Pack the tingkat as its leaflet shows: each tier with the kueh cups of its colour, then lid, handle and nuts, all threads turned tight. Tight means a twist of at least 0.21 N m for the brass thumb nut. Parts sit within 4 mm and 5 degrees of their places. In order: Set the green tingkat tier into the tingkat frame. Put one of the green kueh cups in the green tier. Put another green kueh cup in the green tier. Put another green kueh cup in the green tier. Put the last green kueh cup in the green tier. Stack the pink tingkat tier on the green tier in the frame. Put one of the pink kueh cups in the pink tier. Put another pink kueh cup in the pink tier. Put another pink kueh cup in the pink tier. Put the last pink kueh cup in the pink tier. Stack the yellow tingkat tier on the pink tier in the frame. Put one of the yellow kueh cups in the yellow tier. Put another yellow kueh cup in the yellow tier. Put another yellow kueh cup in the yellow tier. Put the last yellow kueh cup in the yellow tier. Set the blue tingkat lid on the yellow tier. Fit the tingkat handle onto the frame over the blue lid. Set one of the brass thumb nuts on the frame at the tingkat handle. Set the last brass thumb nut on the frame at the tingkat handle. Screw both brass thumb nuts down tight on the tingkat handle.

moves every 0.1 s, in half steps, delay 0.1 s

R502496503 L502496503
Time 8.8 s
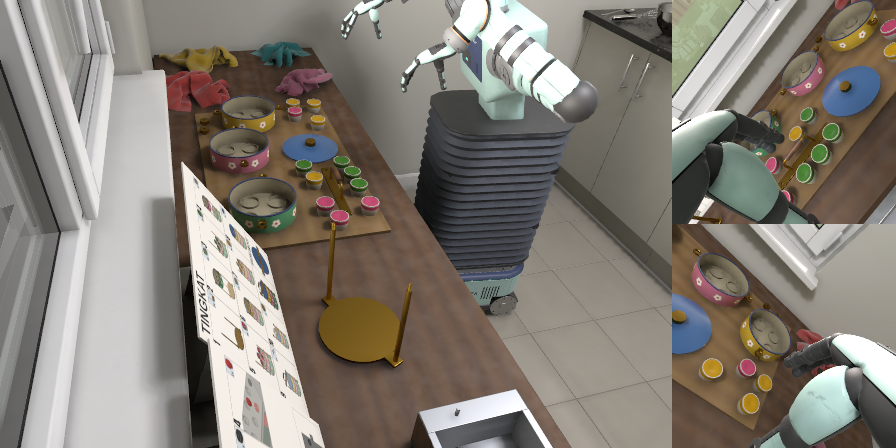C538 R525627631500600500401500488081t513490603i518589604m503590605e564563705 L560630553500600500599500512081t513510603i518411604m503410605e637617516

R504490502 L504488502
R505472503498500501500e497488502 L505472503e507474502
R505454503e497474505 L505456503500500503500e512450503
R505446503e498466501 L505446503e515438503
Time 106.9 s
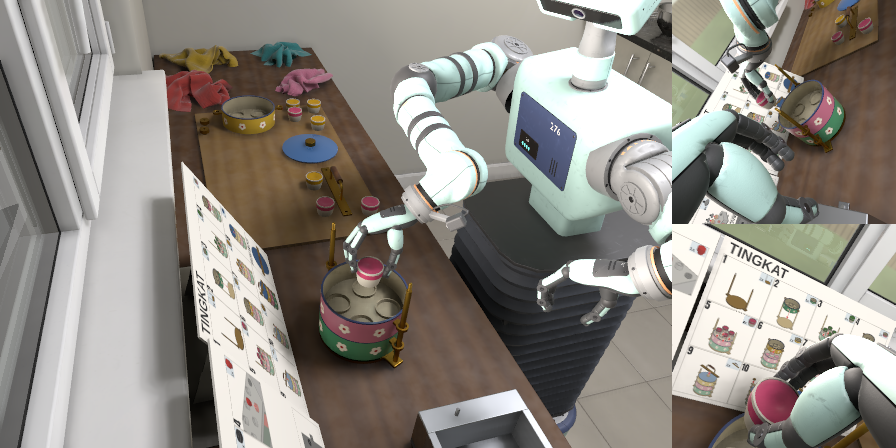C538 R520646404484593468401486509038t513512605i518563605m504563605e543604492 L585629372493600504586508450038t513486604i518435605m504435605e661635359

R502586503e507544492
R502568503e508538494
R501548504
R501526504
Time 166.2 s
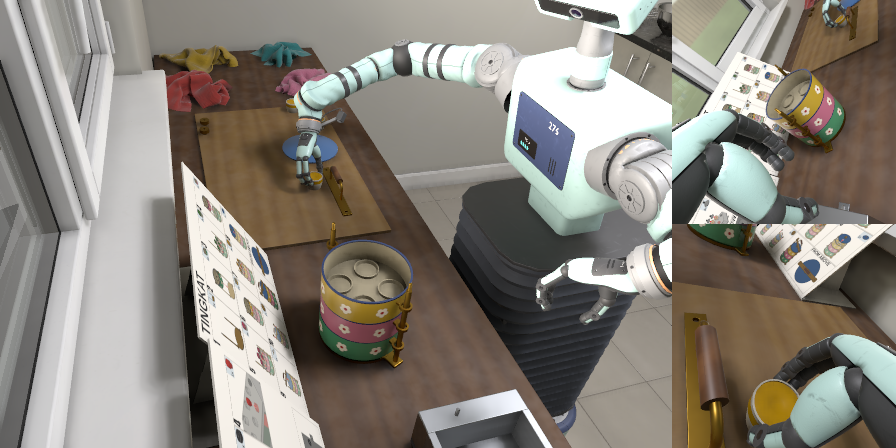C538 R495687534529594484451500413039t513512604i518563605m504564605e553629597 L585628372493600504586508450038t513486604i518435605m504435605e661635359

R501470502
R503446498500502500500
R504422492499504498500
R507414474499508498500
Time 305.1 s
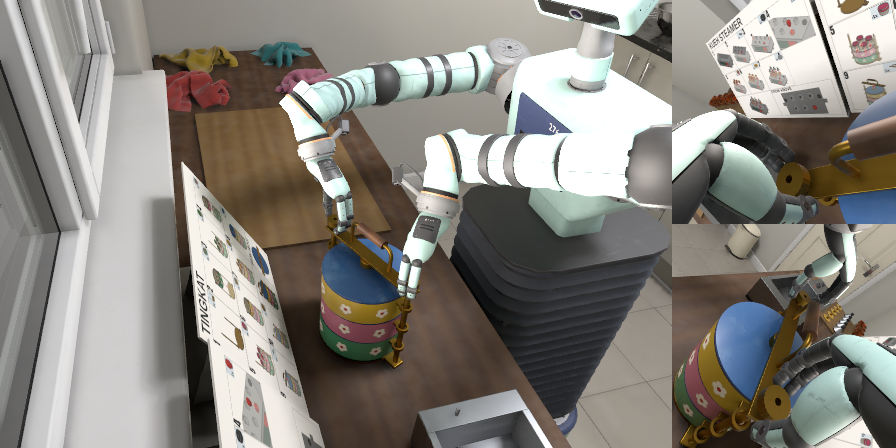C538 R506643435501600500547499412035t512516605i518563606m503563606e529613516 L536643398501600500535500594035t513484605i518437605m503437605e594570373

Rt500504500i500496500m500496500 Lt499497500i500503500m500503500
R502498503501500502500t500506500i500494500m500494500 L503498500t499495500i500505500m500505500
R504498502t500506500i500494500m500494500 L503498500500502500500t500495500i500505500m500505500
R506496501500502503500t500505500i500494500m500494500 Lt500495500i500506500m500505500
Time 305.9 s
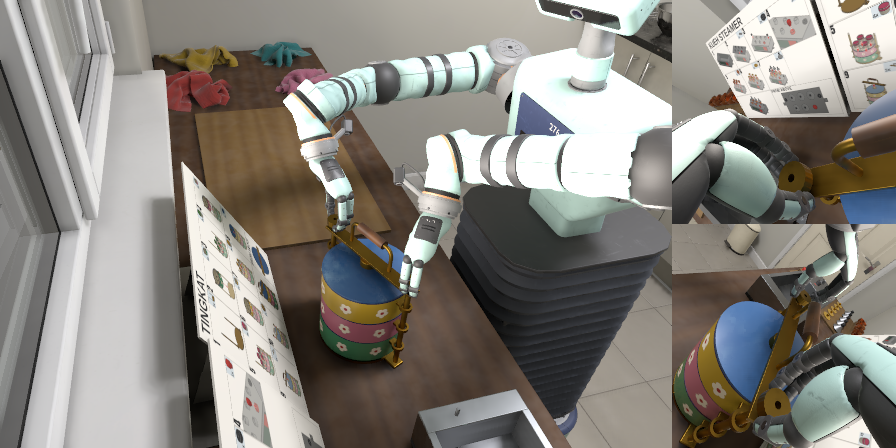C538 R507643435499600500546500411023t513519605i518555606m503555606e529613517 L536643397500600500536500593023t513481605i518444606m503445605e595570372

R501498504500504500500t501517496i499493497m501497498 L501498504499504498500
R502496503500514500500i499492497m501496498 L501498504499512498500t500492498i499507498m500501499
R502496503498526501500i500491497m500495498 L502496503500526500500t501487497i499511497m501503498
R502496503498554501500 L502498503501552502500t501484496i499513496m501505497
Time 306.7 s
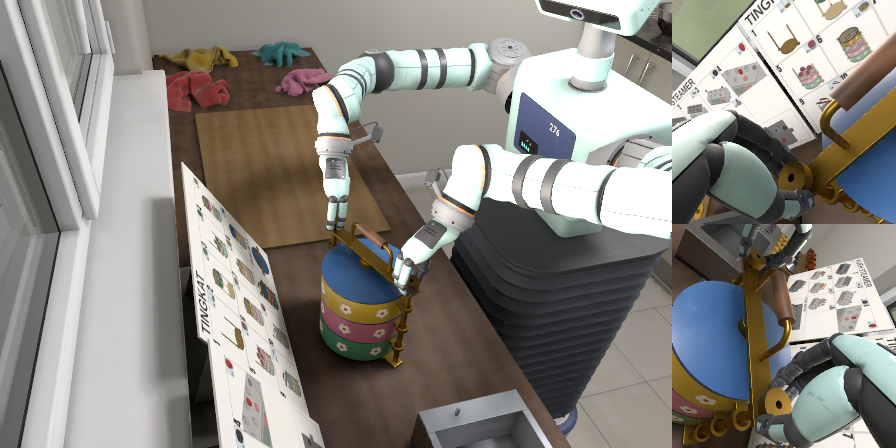C538 R507643435499600501489501401021t512521605i518554605m503555605e526609528 L536644397501600500580499560020t513479604i517445606m503447605e607578362

R502496503499592498500 L505496503501588502500
R501498502500592500500 L505498503500588500500
R501498502500594500500 L505498503500588500500
R502496503500594500500 L504498502502588499500t499488497i500513497m500506498
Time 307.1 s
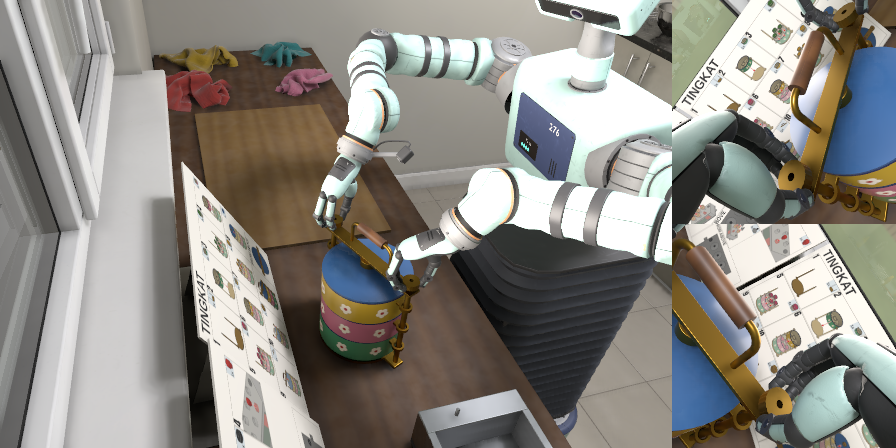C538 R507643435500600500427500431020t512522604i518554605m503555605e527598526 L536644397501600499600499497020t514478604i517444606m503447605e620583356

R502496503501586502500 L504496502503582500500
R504496502501554502500 L502496503502550503500i500514496
hold
hold
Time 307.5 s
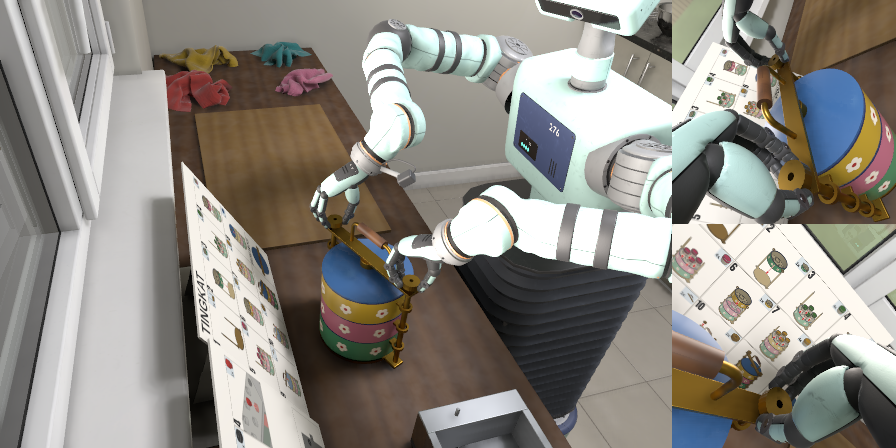C538 R506643434499600500402499483020t512522604i519554605m503555605e532590514 L536644397499600500584501445020t513478604i518444606m503447605e621586355

L504496502500500497500
hold
hold
Rt503510498i499492498 L507496502t500490498i499510497m500504498
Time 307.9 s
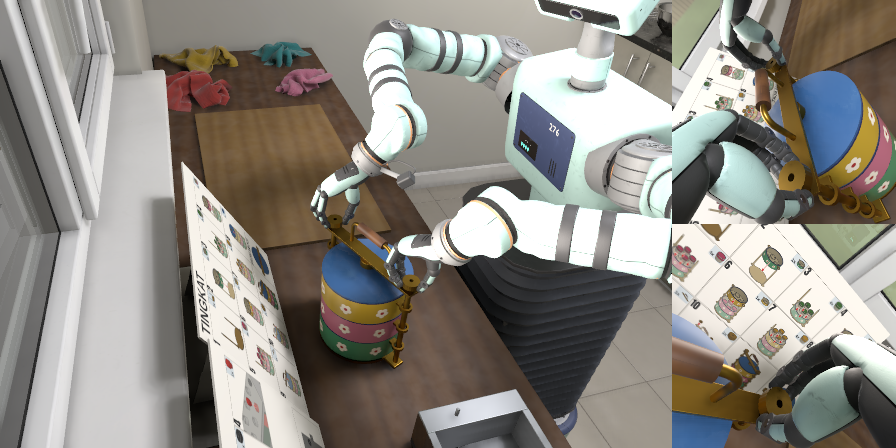C538 R506643435499600500401499484020t512522604i519555605m503556605e532590513 L536644398500600500583500444020t513479604i519444606m503447605e621586355

R504496505t501503499i500497499m500498499 L508496504499498498500t500497499i500503499m500502499
Rt500499500i500501500m500501500 Lt500501500i500499500m500499500
R504496505499496498500i500501500m500502500 L507496502500496497500t500502500i500499500
R504496505499486498500t500498500i500502500m500502500 L505496503502486499500t500503500i500499500m500499500
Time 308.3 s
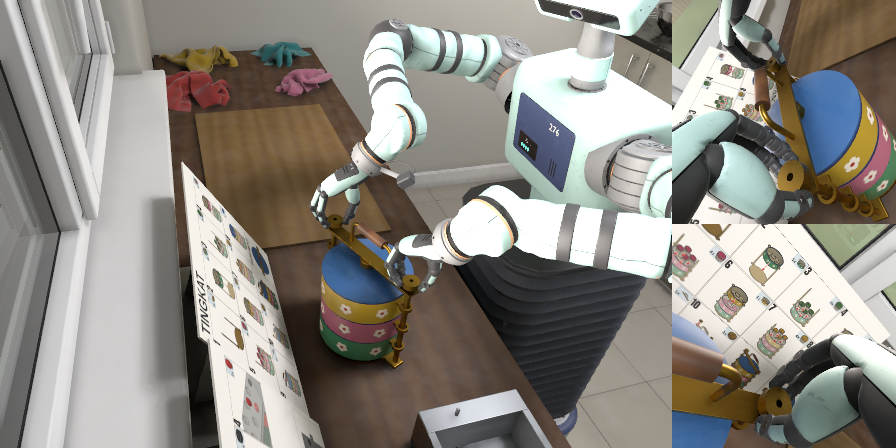C538 R506643435500600500401500483023t512521604i519556606m503557606e532590514 L537643398500600500583500445023t513479604i519442606m503444606e622586355

R502498503500474500500t500498500i500502500m500502500 L504498505500472500500t500503500i500499499m500499499
R504498502500446500500t500494500i500506500m500505500 L504498505499448498500t500506500i500495499m501494499
R502498503500420500500t500496500i499506500m501505500 L502498503500424497500t500504500i499494499m501493499
R501496504500410500500t501497500i499504500 L501498504500414500500m501494499e476478511
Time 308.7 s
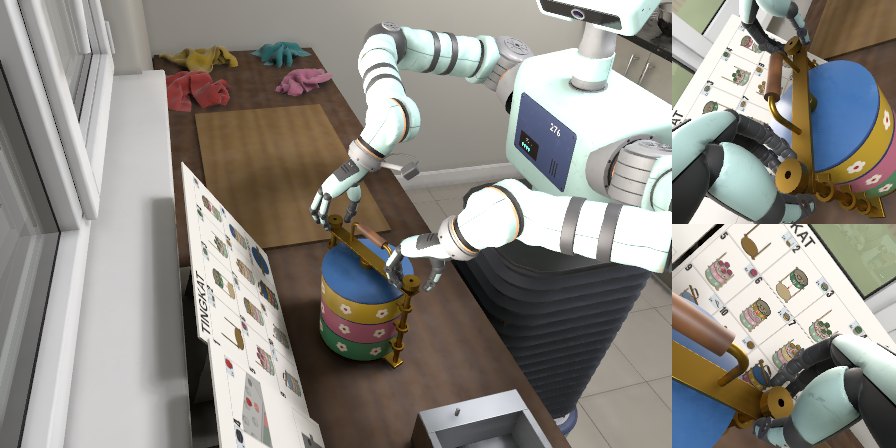C538 R507643435500600501412500453031t512517604i519561606m503561606e530593519 L537644398501600500596499472032t512483604i519438606m503439605e622585355

R501496504499408498500 L500496503498412501500i499499500m500498500
R501498504499406498500 L500494503500410500500i499501500
R501498504499406498500 L500496503500410500500m500501500
R500496503499408498500 L501498502497412500500i500501500m500501500
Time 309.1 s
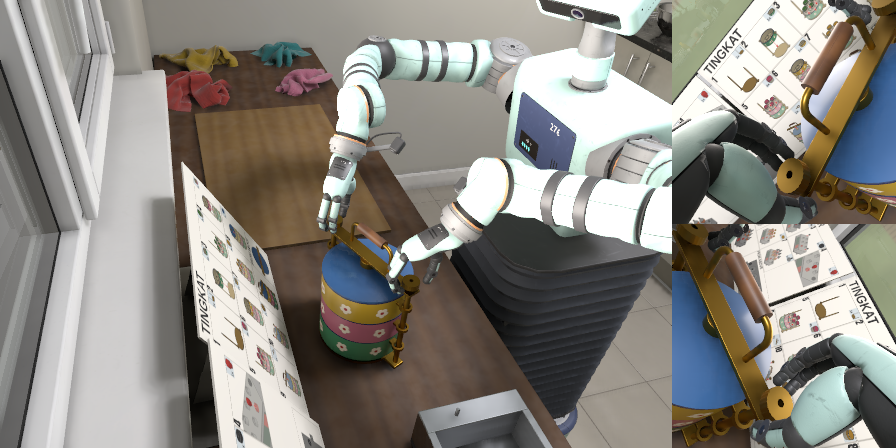C538 R507643435500600501463501407035t513516604i518563606m503563606e526604529 L537643398501600501592499538036t512485604i518436605m503436605e615580358

R501496504498408501500 L501498502497412500500
R501498504498406501500 L501496502499412498500
R502498503498412501500 L502496503499416498500
R504496502497446500500 L502496503497448500500
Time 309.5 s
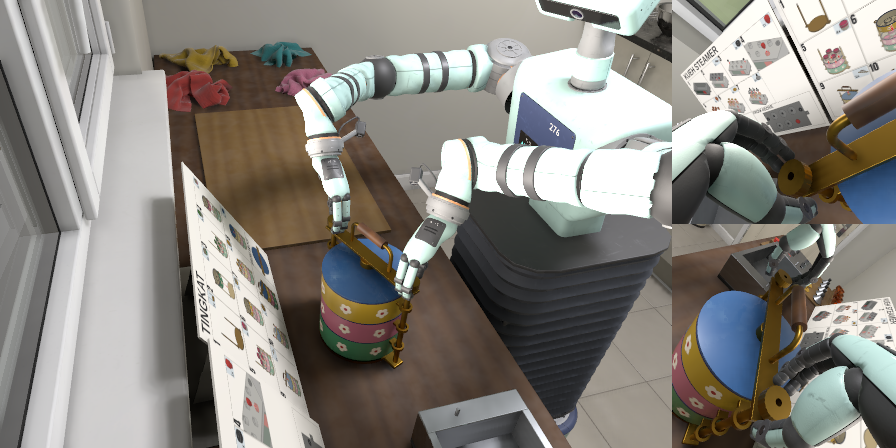C538 R506643435500600501532500405035t513516604i518563606m504563606e527612523 L537644398500600501549499587036t512485604i518436605m503437605e600574367

R504496502500482500500 L502496503497482500500
hold
L504496502
hold
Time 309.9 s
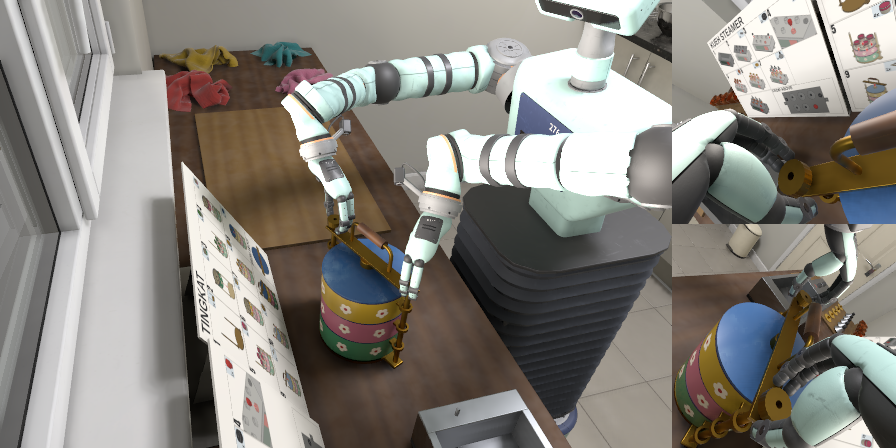C538 R507643435500600500547500412035t513516604i518563606m504563606e529612517 L537643398500600499535501594036t512485604i518437605m503437605e595570373

hold
hold
R500498503
hold
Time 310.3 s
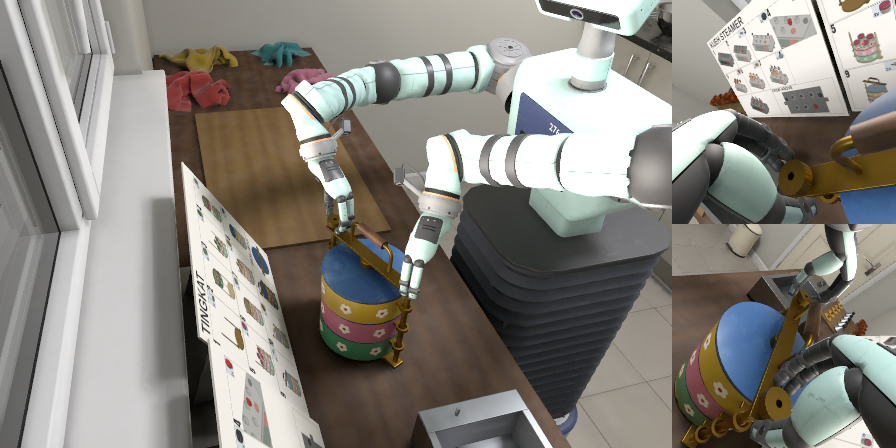C538 R507643435500600500546500411035t513516604i518563606m504563606e529612517 L537644398500600499535500594036t512485604i518437605m503437605e595570373

hold
hold
Rt500506500i500494500m500494500 L500496503503500500500t500495500i500505500m500505500
R504496502498502501500 L498496501
Ri500494500m500494500 L498496501500502500500i500505500m500505500
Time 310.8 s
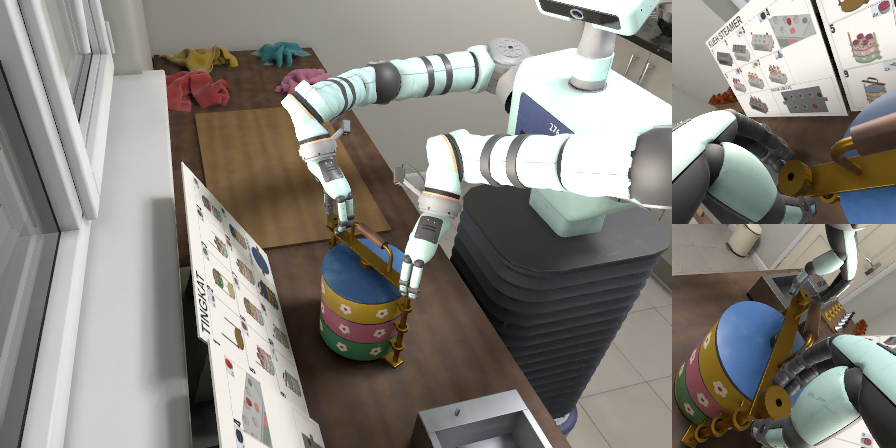C538 R506643435500600500546500411030t513518604i518560606m504561606e529612516 L537643398500600501535499594031t512483604i518439605m503439605e595570372

Rt500502500i500493500m500494500 Lt500496500i500505500m500505500
R502496503500502500500t500499500i500494500m500494500 Lt500501500i500505500m500505500
Rt500501499i500498499m500499499 L501496502501502502500i500505500m500505500
Rt501507498i500496498m500498498 Lt500499500i500501500m501500500
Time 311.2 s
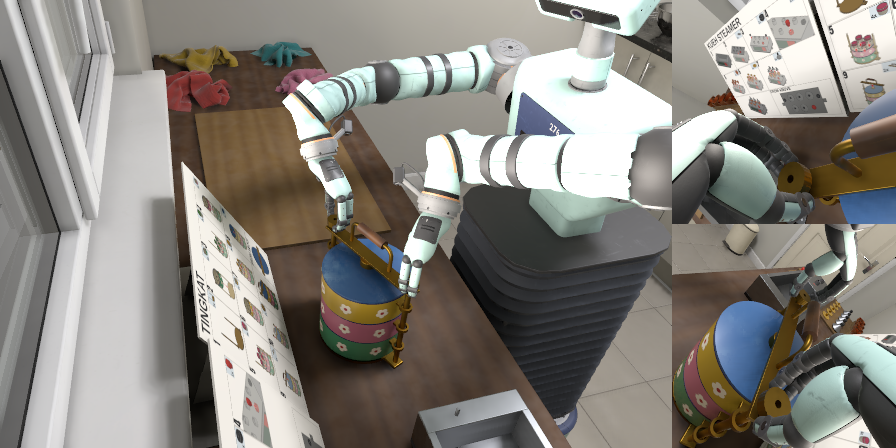C538 R507643435500600500545500411024t513519605i518555606m503555606e529612517 L536643397500600500536499593025t512481604i518444606m503445605e595570372

R501498504500504500500t501513497i499493497m500497498 L502498503500504500500t501492499i500503499m500500499
R502496503500512500500t501515497i499491498m500496499 L502496503499512498500t501486497i500505498m500501499
R502496503500526500500t500510498i499494498m500497499 L502496503500526500500t501485496i499508497m500503498
R501496502500554500500 L502498503501552502500m500504499
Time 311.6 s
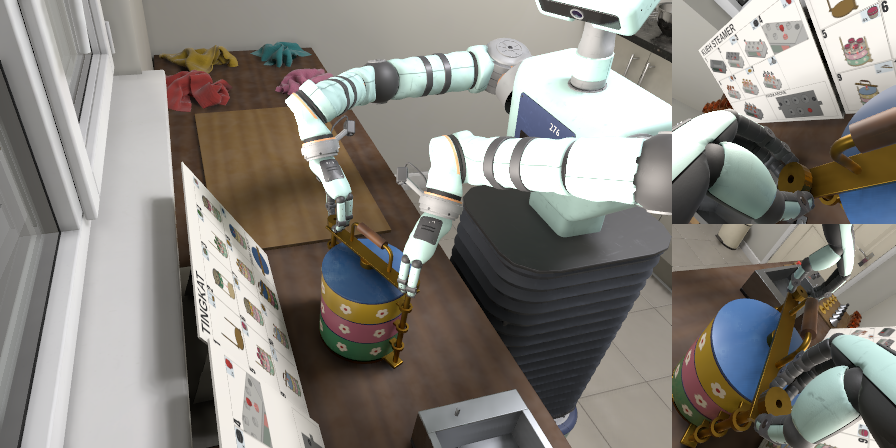C538 R507643435500600500539500408021t512521604i518555605m503556605e529612518 L536643398501600501543499590022t512479604i518444605m503445605e596571371

R501496502500580500500t501509498i500493498 L501496502500576500500t501487497i499510497m500504499
R501496502498590501500t501511498i500492498m500496499 L501496502498586501500e565536454
R501496502498592501500t502512497i500491498m500495498 L501498502500588503500
R502498503499592498500t502513497 L502498503501588502500
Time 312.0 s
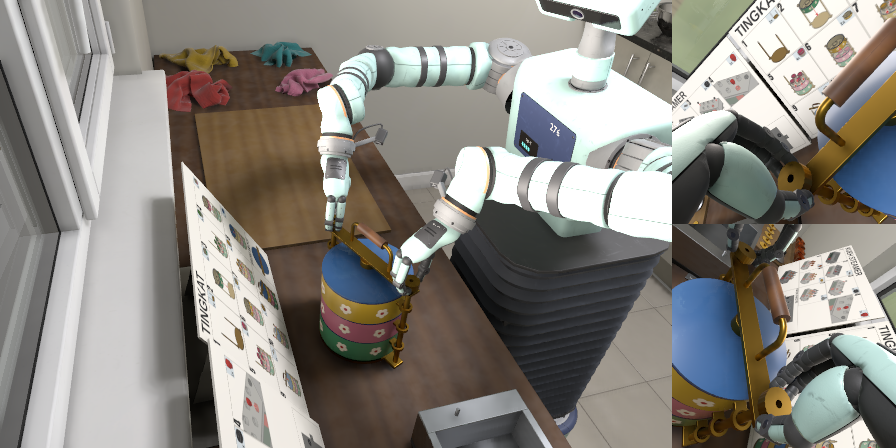C538 R507643435499600501480500402022t512521604i518555605m503556605e526609528 L536643398501600500585499553021t513479604i517444605m503446605e607578362

R501498502499592498500 L504496502501588502500
R501496502500594500500 L504496502502588499500
R501496502500594500500 L504498502502588499500
R501498502500594500500 L501498502501588502500
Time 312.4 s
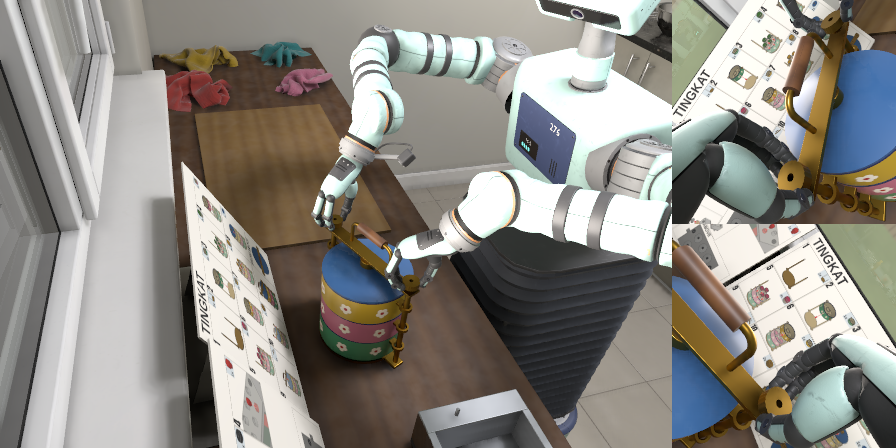C538 R506643435500600500421500438021t512522604i518555605m503556605e528597526 L536643398501600500599499488021t514478604i517444605m503445605e620584356

R502496503500586500500 L501496502502580503500
R502496503500554500500 L501496502502550503500t499488497i500511497
R502496503501520502500
Rt502510498i499492498
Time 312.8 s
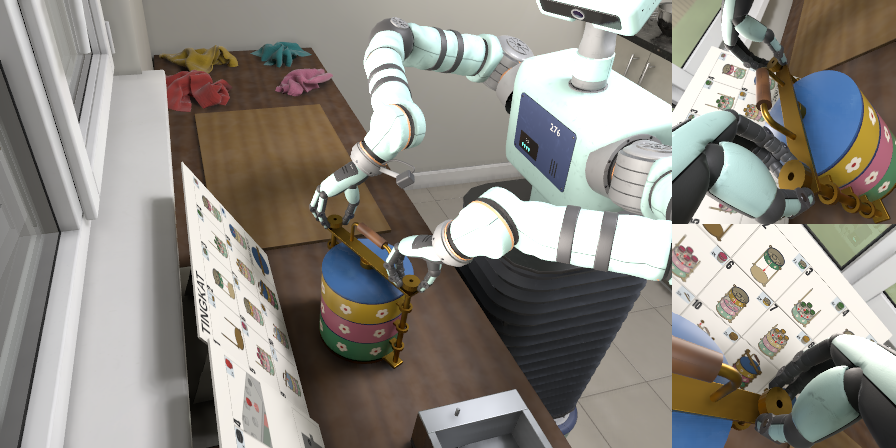C538 R506643435500600500401500484021t512522604i518555606m503556605e532589514 L536644397499600500583501444021t514478604i517444605m503445605e621586355

R502496503500500500500t502509498i499493498m501496499 L501496504500500497500
Rt502510498i499492498 L502496503t497488497
Rt502512497i499491497m500495498
Rt502508498i499493498m500496499
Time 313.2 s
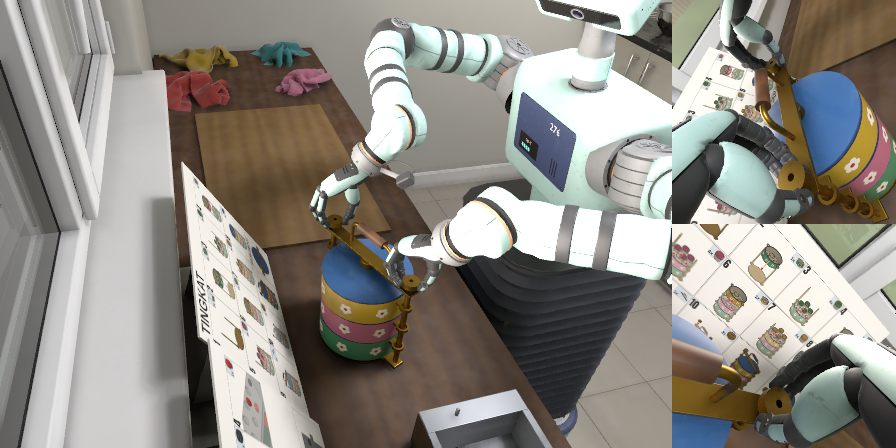C538 R506643435500600500401500484021t513522604i518555606m504556605e533589513 L536643398500600501583500444021t513478604i518444605m503445605e621586355

hold
Rt501504499i500497499m500498499 Lt500494499i500505499m500502500
R504496505499498498500t500501500i501500500m501500500 L502496503t501500500i499500500m500501500
Rt500499500i500501500m500501500 L505496503498498501500t500501500i500499500m500499500
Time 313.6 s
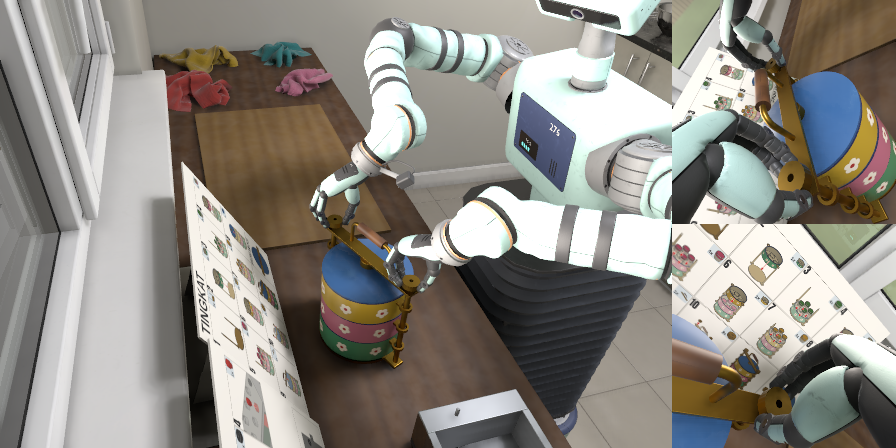C538 R506643435500600500401500484022t513521604i518556606m503556605e533589513 L536643398500600501583500444022t512479604i518444605m503445605e621586355

Rt500498500i500501500m500501500 Lt500501500i500498500m500498500
R502498503500494500500t500498500i500502500m500502500 L502498503500494500500t500502500i500498500m500498500
R502498503500482500500t500497500i500502500m500503500 L502498503500482500500t500503500i500498500m500498500e498488504
R502498503500460500500t500496500i500506500m500505500 L502498503499460498500t500505500i500496500m500494500
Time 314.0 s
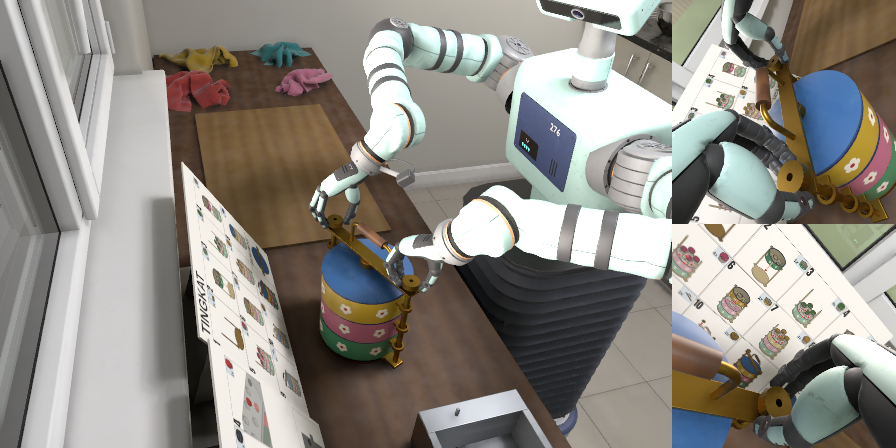C538 R506643435500600500402500480027t513519604i518558606m504558606e532590514 L537644398500600500585500448026t513480604i517441606m503442606e622586355

R504498505500430500500 L502496506499434498500
R504496505499412498500i499503500 L502496506500418500500t500502500
R501496504497408500500 L499496506501412502500
R501498504498406501500 L500496503500410500500
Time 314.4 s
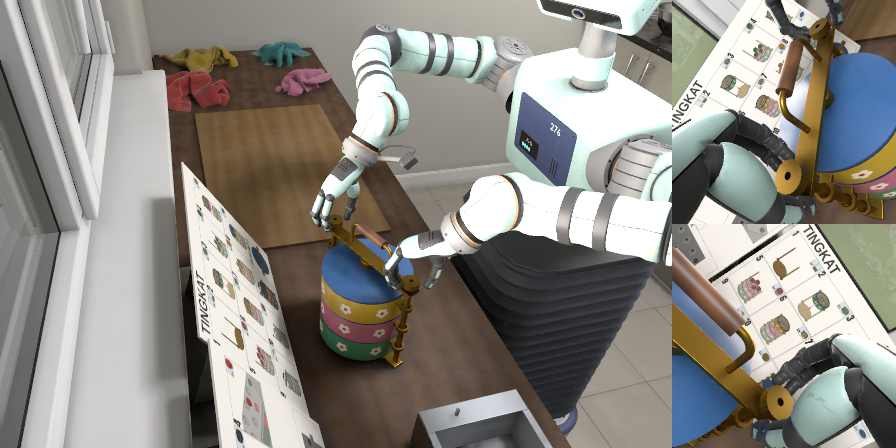C538 R507643435501600501427501432035t513516604i518563606m504563606e528596524 L537644398501600500600499497035t512484604i517437606m503437606e621583356

R500498503498406501500 L500496500500412500500
R500496503499408498500 L500496500500412500500
R502496503499408498500 L501498504500410500500
R502498503498406501500 L501498504499410498500e420458553
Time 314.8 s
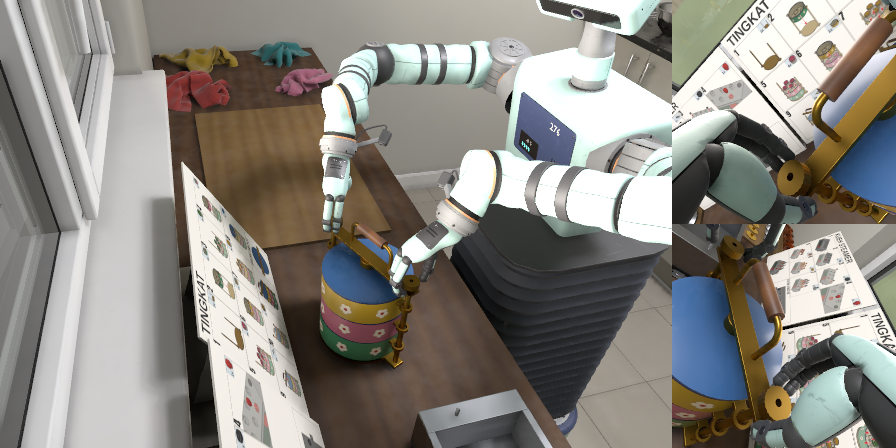C538 R507643435501600501489501401035t512516604i517563606m504563606e526607529 L537644398500600501580499560035t512484604i517437606m503437606e610579361

R501498504498406501500 L502496503499412498500
R504498505498428501500 L502496503497432500500
R506498501498466501500 L504496502499466498500
R504496502 L504496502
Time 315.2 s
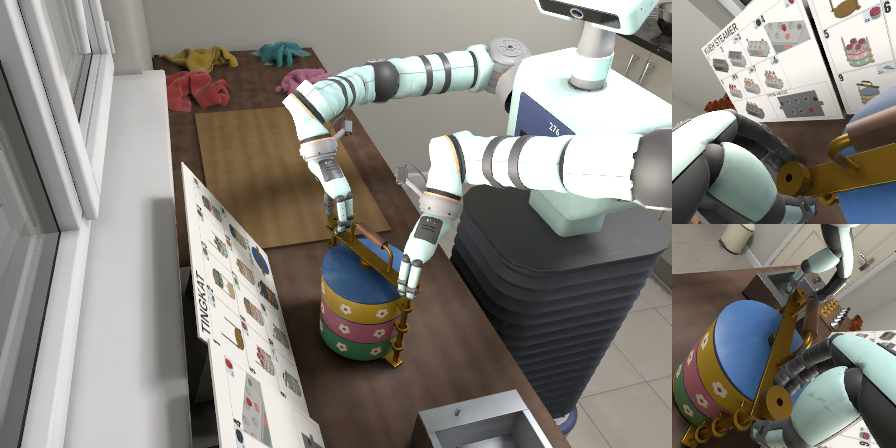C538 R507644436501600499546499411035t513516604i517563606m504563606e529612518 L536644398500600500537500593035t512484604i517437606m503437606e596570372

hold
R502496503500500500500
hold
hold
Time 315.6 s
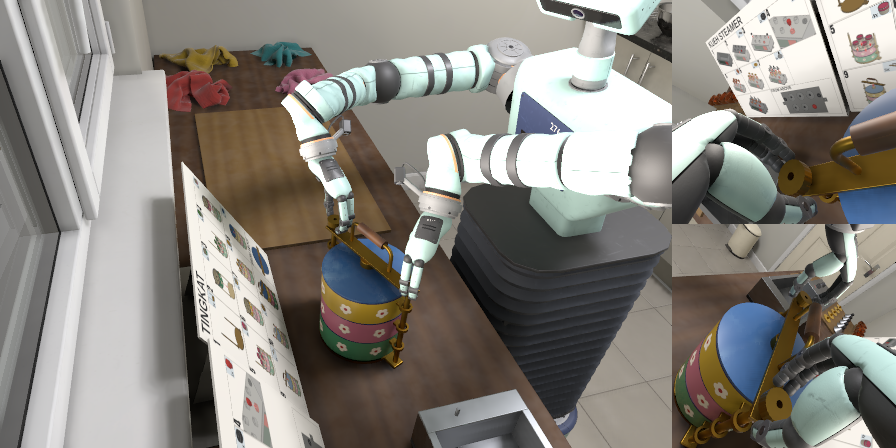C538 R507643435501600499547499412035t512516604i517563606m504563606e529612517 L537643398500600500535500594035t512484604i517437606m503437606e595570373

R501498502t500505500i500493499m500494499 L498498501t500494500i500506500m500506500
R502496499501502502500 L497498500
Rt500505500i500494500m500495500 L500496500498502501500i500506500m500506500
Rt500504500i500496500m500496500 Lt501500500i500507500m500506500
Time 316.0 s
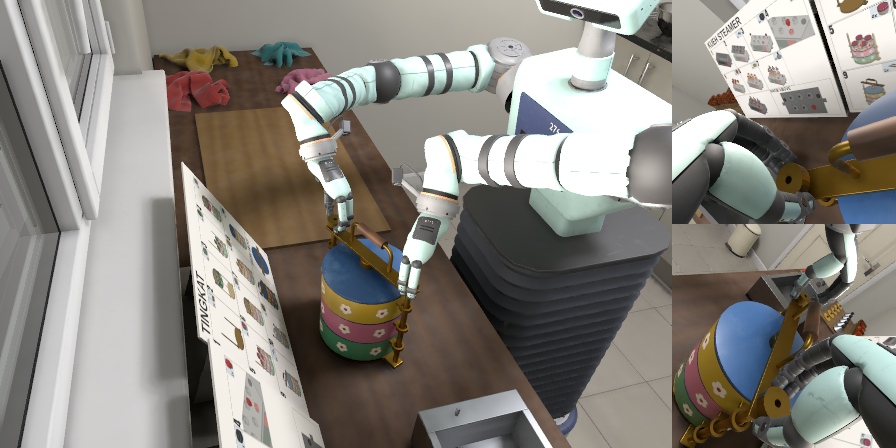C538 R506643435500600500546500411026t513519604i517557605m504558605e529612517 L536644398500600500536500593026t512481605i517442606m503442606e595570373

R502498503500502500500t500499500i500501500m500496500 L501496502500502500500t500501500i500506500m500506500
Rm500495500 L501498502i500502500m500506500
Rt500501500i500499500m499500500 Lt500494499i500504499m500501499
R501498504500504500500t501508498i500495499m500500499 L502496503500504500500t501487497i500506497m500501498
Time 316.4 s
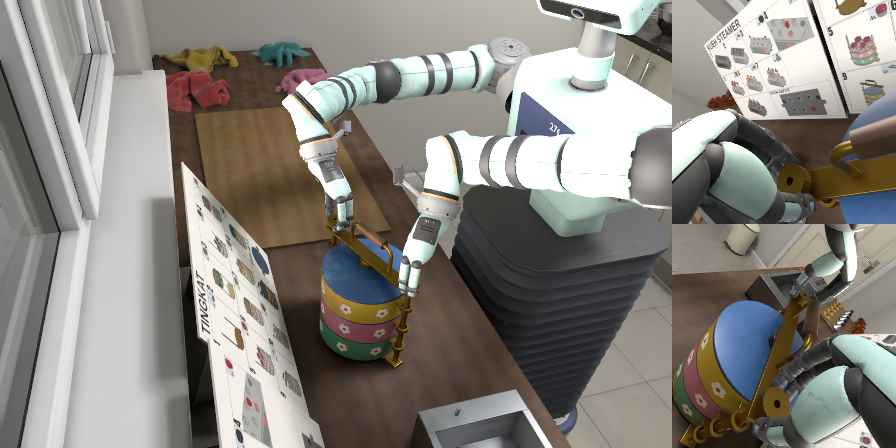C538 R507643435500600500545500411025t513518605i518557605m504554605e529612517 L536644397500600500537500593023t513482605i518446606m503446606e595570372

R502496506500512500500t501511498i500493499m500500499 L504496505500514500500t501483496i500509497m501502498
R502496503500526500500t500507499i500495499m500499499 L502496503500526500500t501487497i500507498
R503496500501554502500t501507499i500494499m500497499 L502496503500552500500t500488497i499508498
R504496502501580502500t501508498i499493498 L502496503500576500500
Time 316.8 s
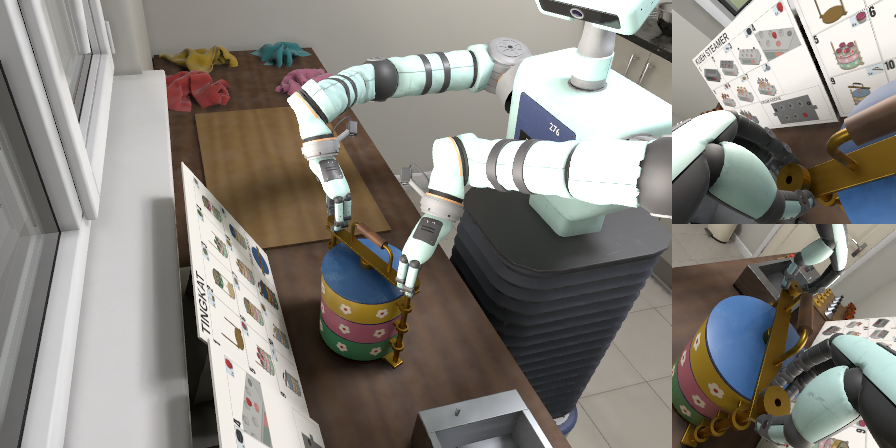C538 R506643435500600501530501405022t512521604i518556605m503556605e528612519 L536644398500600500551500586021t513479604i518446606m504445605e597572370

R504498502498590501500t502510498m500497499 L502498503501586502500i499509497m500504498
R503498500498592501500t503511497i499492497m500497499 L503496500501588502500t500487497i500510497m500505498
R503496500500592500500t503513497i500491498m500496499 L503496500500588500500
R503496500499592498500 L503496500500588500500m500504499
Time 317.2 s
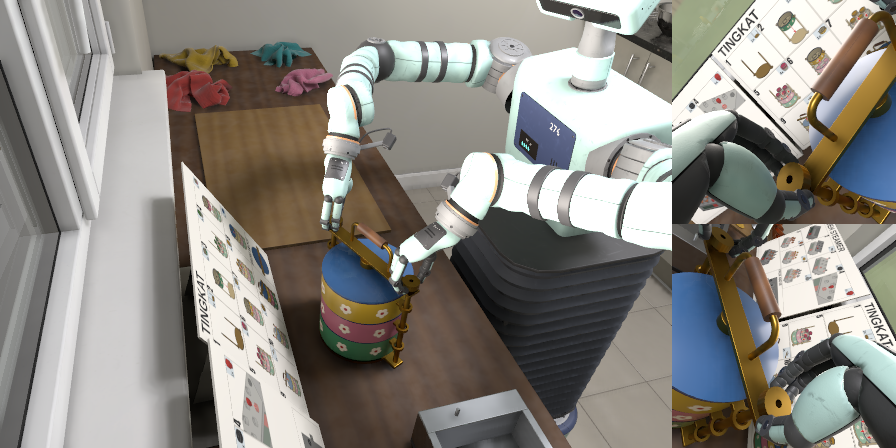C538 R506644435500600501464501407021t511521604i518556605m503555605e526605529 L536644398501600500593499538021t514479604i518446606m504445605e611580360

R501496502498592501500 L503498500501588502500
R501498502500594500500i499491497 L503498500501588502500
R502498499500594500500t503512497 L503496500500588500500
R502498499501588502500 L502496499503582500500e494506499
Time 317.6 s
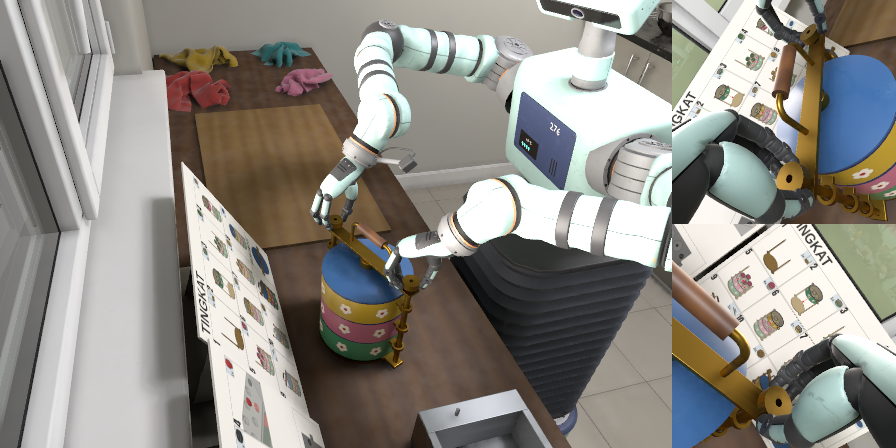C538 R506644435501600500412501453021t512522604i518555605m503555605e529594523 L536644398500600499596499472021t514479604i518445606m503445605e621585356

R501496502501554502500 L500496500503550500500
R503496500501518502500 L500496500501518502500
hold
Rt504513497
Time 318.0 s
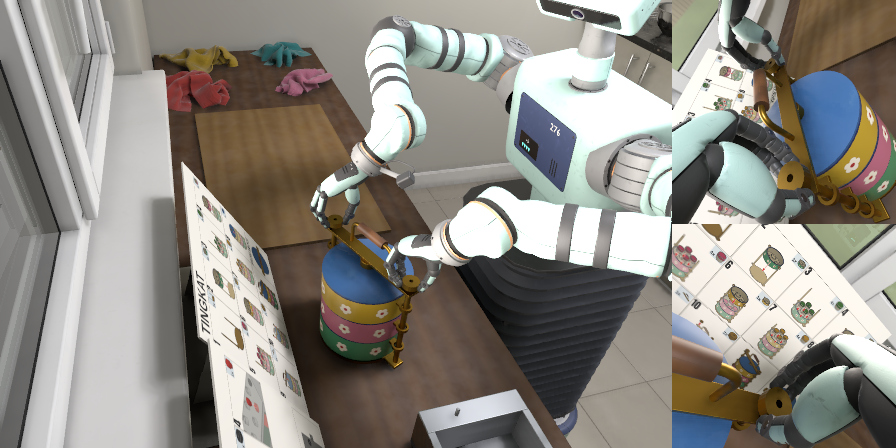C538 R506644435499600500401499483021t511521604i518555605m503555605e533588513 L536644398499600500582500443021t514479604i519445606m503445605e621585355

Rt503510498i499494498m501497499 Lt499491498i499508498m500503499
R503496500502500499500t501503500i500498500m500499500 L501496502500498497500t500497499i500503499m500501499
Rt500499500i500501500m500501500 Lt500501500i500499500m500499500
R504496502t500499500i500501500m500501500 L504496502502498499500t500501500i500499500m500499500
R504496502502496499500t500498500i500502500m500502500 L504496502502496499500t500502500i500498500m500498500
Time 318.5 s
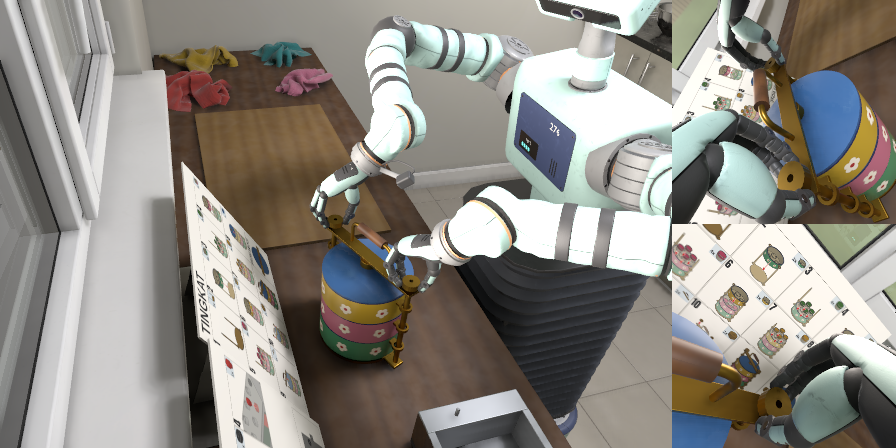C538 R506643435500600500401500483023t511520605i518556605m503555605e533588513 L536644398500600500583500444023t515480604i519444606m503445605e621585355

R502496503500486500500t500498500i500502500m500502500 L502496503500486500500t500502500i500498500m500497500
R502496503499474498500t501495500i500505500m500506500 L502496503500474500500t499506500i500494500m500493500
R504498505499446498500t501497500i500505500m500506500 L502496503499448498500t499504500i499493499
R502498506499420498500t501498500 L502498506498424497500t499502500i499496499
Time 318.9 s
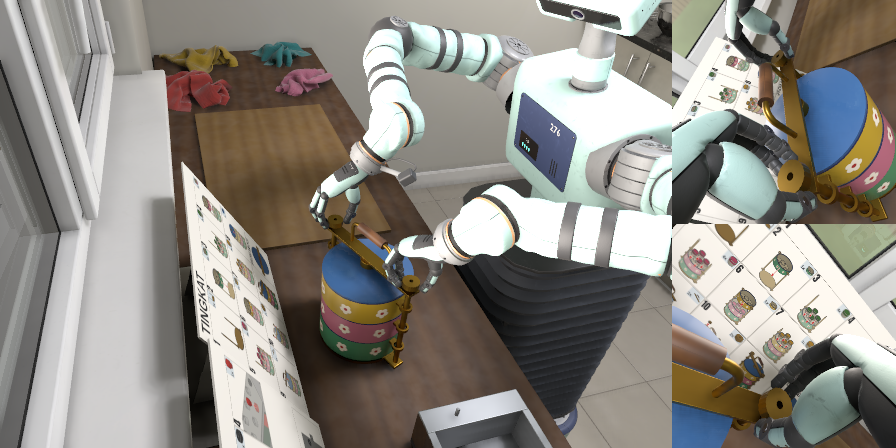C538 R507643434501600501404501473029t511518604i518559605m503559605e532589516 L537644397500600500588500453029t514482604i519440606m503441605e622585355

R502498506499410498500 L501496507499414498500
R501498504500408500500m501500500 L498496504501410502500t499500500
R500496503497408500500t501500500 L498496501500410503500
R501496502497408500500 L501496502498410501500
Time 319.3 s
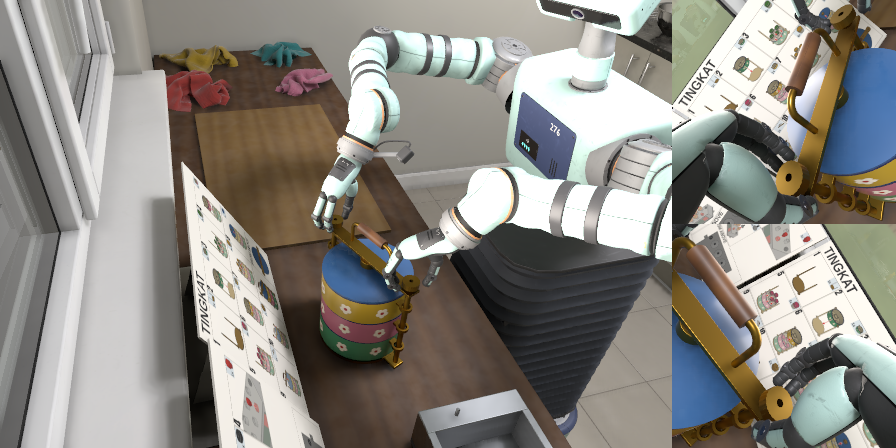C538 R507643435500600502440502420035t512516604i518563605m503563605e527599527 L537644398501600501599499513035t513484604i518436605m503437605e618582357

R501498504499408498500 L501498502499410498500i500501500e424464539
R501498504499406498500 L502498503499410498500
R501498504498406501500 L502496503499410498500
R502498503498414501500 L502496503499418498500
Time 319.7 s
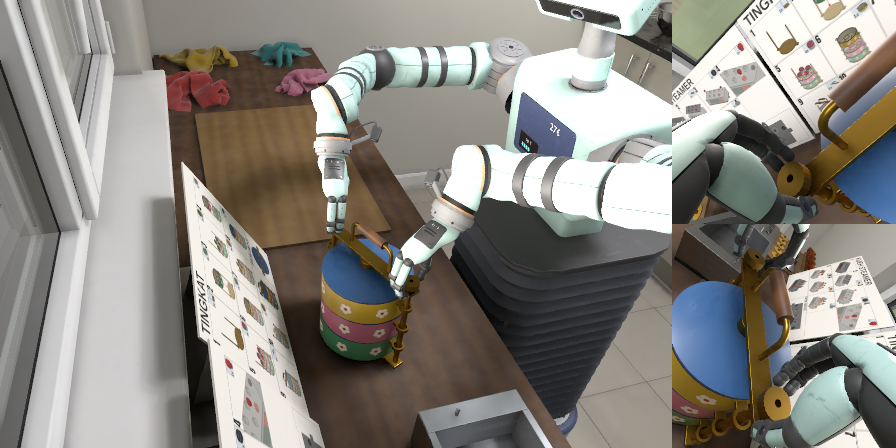C538 R507643435501600501506501400034t513516604i518563605m504563605e527610526 L536644398500600501569499573035t513485604i518437605m503436605e603575365

R504496502498446501500 L502496503497448500500
R504496502500480500500
L504498502499496498500
hold
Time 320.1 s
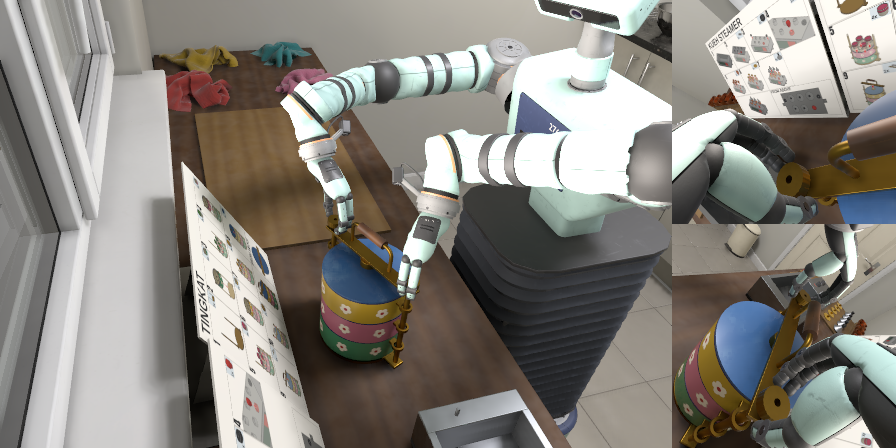C538 R506643435501600500547500412034t513516604i518563605m504563605e529611516 L536644398500600500535500594035t513485604i518437605m503436605e595569373

hold
R502498503498502501500t500503500i500497500m500497500 L501496502t500497500i500502500m500503500
Rt500505500i500495500m500495500 L500496500501502502500t500495500i500504500m500505500
R504496505498502501500i500495500m500495500 Li500504500m500505500
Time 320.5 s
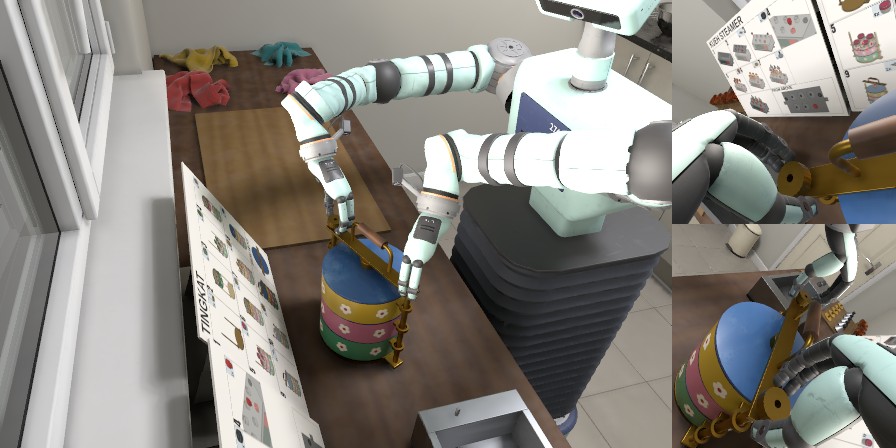C538 R507643435501600500546500411033t513516604i518562605m504562605e529612517 L536644397501600500535500594034t513484604i518438605m503437605e594569373

Rt500504500i500495500m500495500 Lt500496500i500504500m500505500
Rt500504500i500495500m500495500 L504498502500502500500t500501500i500504500m500506500
R501498502500502500500t500499500i500495500m500495500 Li500504500m500506500
Rt500502499i500498499m500499499 L501496502i500504500m500506500
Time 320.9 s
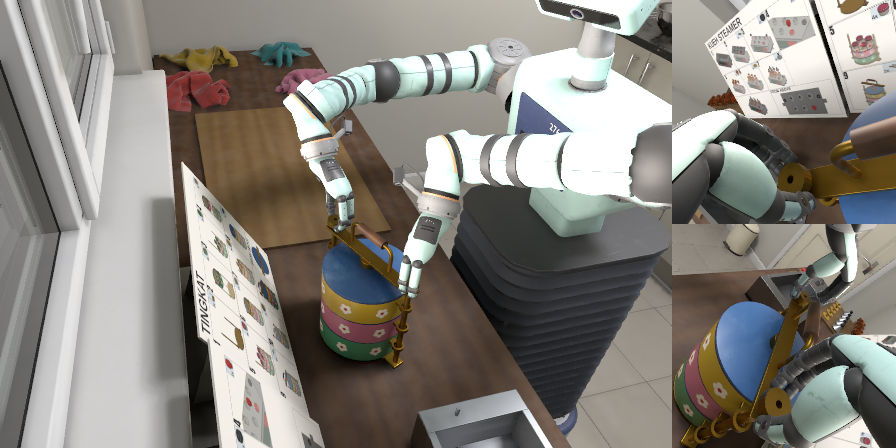C538 R507643435500600500545500411024t513520605i518556606m504557606e529612518 L536644397500600500536500593025t513481605i518443605m503444606e595570372

R502498503501504502500t501508498i500496498m500498498 L501496502500504500500t500499500i499500500m500501500
R502498503500512500500t501515497i499494498m500498499 L501496504500514500500t500493499i500502499m500502499
R502496503500526500500t501515496i499493498m500497499 L501496504500526500500t501488497i500505498m501503498
R502496503500554500500m500496499 L502498503500552500500t501486497i500508498m501505498
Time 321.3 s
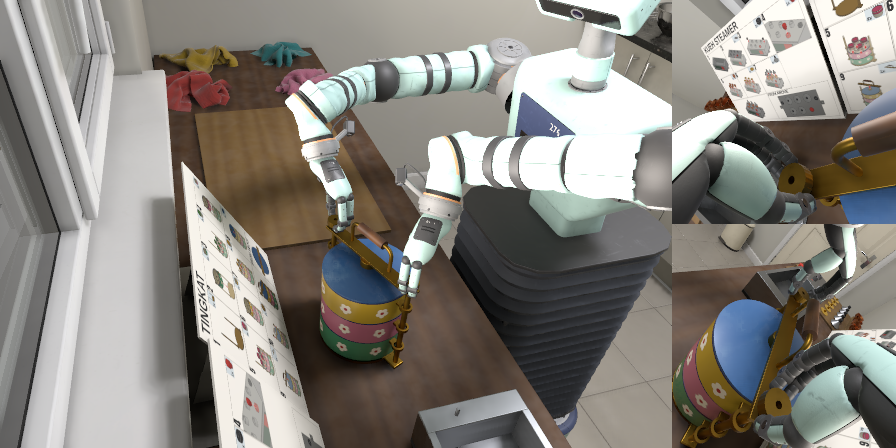C538 R507644435500600500541500409022t513521604i518555605m504556605e528612519 L536643397500600500541500591023t513481605i518444605m503446606e596570371

R501496502498580501500t501513497i500492498 L502498503500576500500
R503496500498590501500m500495498 L502496503501584502500i499508498m500506497
R503496500500592500500 L501496502501586502500t500490498m500506498
R501498502499594498500 L501496502500588500500t499488497
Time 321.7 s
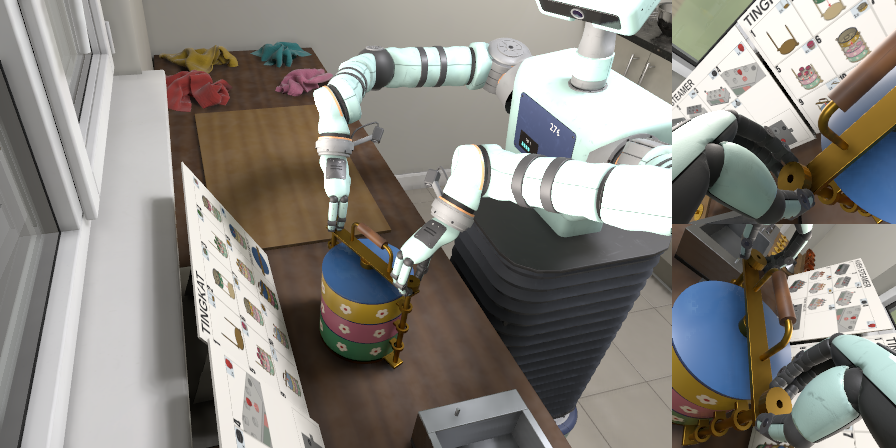C538 R507643435499600501489500401021t512522604i518555605m504556605e526608529 L536644398501600500580499560021t514479604i518445605m503446605e607578362

R501498502497594500500 L504498502500588500500e557520478
R501496502500592500500 L504498502501588502500
R501496502500592500500 L504498502503588500500i500509498
R501498502500594500500 L503496500503588500500
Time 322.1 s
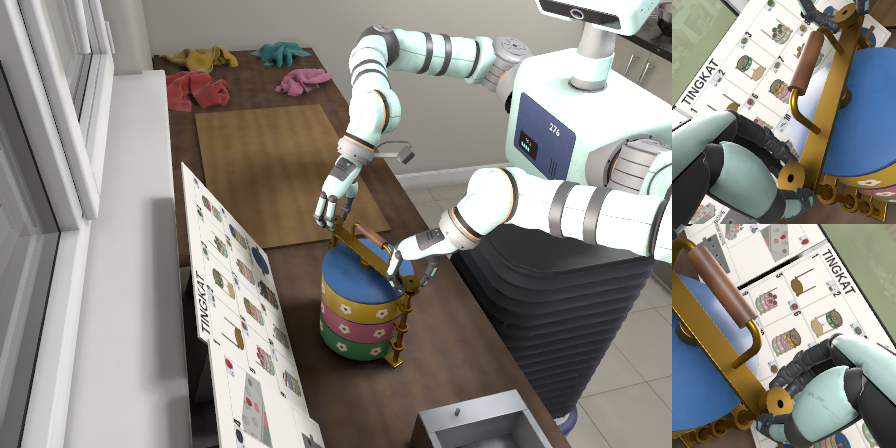C538 R507643435500600500427500432021t512522604i518555605m504557605e528596526 L536644398501600500600499497020t514479604i518444605m503447606e620583356

R501498502500588500500 L501496502501580502500
R502496503500554500500 L501496502501550502500
R502496503500520500500
Rt503512497
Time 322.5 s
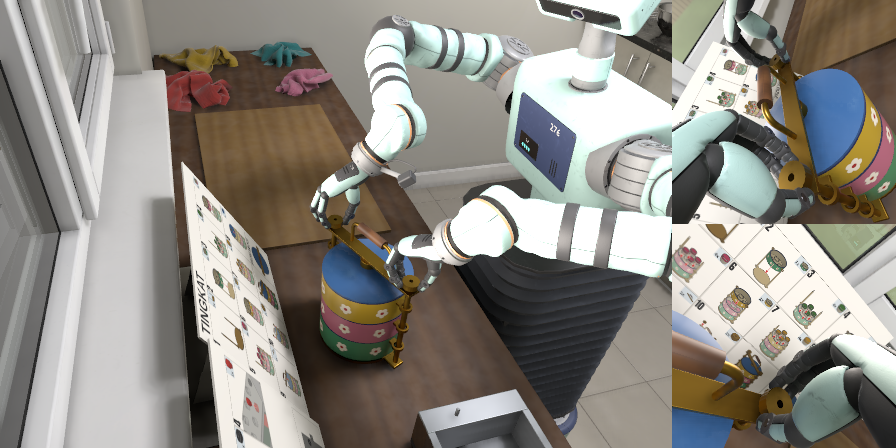C538 R507643434500600500401500483021t512522604i518555605m504557605e533588514 L536644397500600500584500446020t514478604i518444605m503446606e621586355

L502496503500500500500t497489497i499510497m501506497
hold
Rt502509498i499493498m500496499 Lt498492498i499507498m500505498
R504496505500498500500t501503500i500498500m500498500 L504498502t500497500i500502500m500502500
